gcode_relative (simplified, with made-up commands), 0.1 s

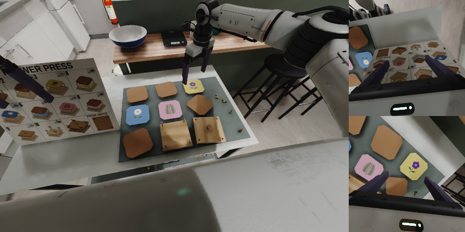R 615 -206 131, 6 0 -100, 52 -86 3, 128. L 471 423 232, 0 0 -100, 0 100 0, 128. Base. Head -10 57. Camera 138 -13 527, 53 -10 -84, -18 -98 0

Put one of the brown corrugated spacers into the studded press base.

T1 G91 G1 X10.0 Y-5.7 Z-12.3 A0.7 B-0.2 C-7.9 S128.0
